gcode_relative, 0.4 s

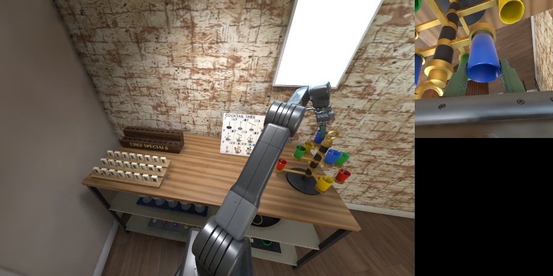R 605 -497 1086, -14 -38 -91, 94 -34 0, 45. Base. Head 9 36. Camera -81 11 1487, 80 12 -58, 15 -99 0

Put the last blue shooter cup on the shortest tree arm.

G91 G1 X0.3 Y-1.3 Z-1.9 A0.0 B0.0 C-0.5 S40.9
